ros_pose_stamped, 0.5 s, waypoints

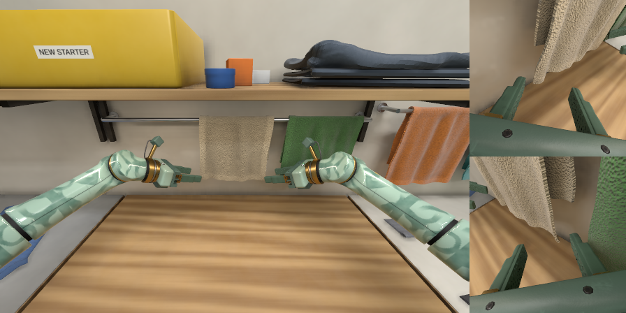R 784 -129 158, 57 71 -41, 77 -63 -1, 60. L 785 141 160, 58 -70 -42, -77 -64 1, 60. Base. Head 0 24. Camera 252 0 463, 91 0 -41, 0 -100 0
right_pose: {position: {x: 0.7844, y: -0.1294, z: 0.1577}, orientation: {x: -0.760, y: -0.359, z: -0.489, w: 0.235}}
right_gripper: {position: 0.0599}
left_pose: {position: {x: 0.7846, y: 0.1409, z: 0.1602}, orientation: {x: 0.764, y: -0.358, z: 0.485, w: 0.232}}
left_gripper: {position: 0.0603}
base: {forward: 0.0000, left: 0.0000, turn_left: 0.000}
head: {pan: 0.000, tilt: 0.418}

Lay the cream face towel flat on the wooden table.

right_pose: {position: {x: 0.8160, y: -0.0917, z: 0.1362}, orientation: {x: -0.760, y: -0.358, z: -0.489, w: 0.234}}
left_pose: {position: {x: 0.8164, y: 0.1032, z: 0.1367}, orientation: {x: 0.764, y: -0.357, z: 0.485, w: 0.231}}
head: {pan: 0.000, tilt: 0.420}
